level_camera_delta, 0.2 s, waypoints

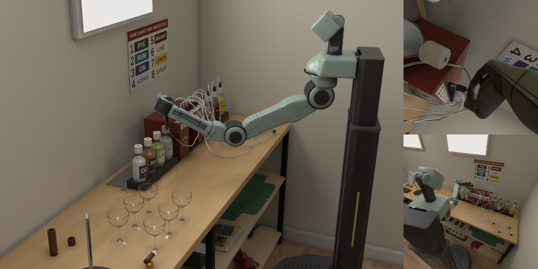R -128 853 2559, 60 25 76, -79 1 62, 0, tips 23 45 128, 26 63 131, 8 54 76, -13 51 67. Base. Camera 1125, 0 37 93, 100 0 0

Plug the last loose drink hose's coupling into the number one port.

R498504502503500498501t500505498i500494497m500499500r500500500 B500500500
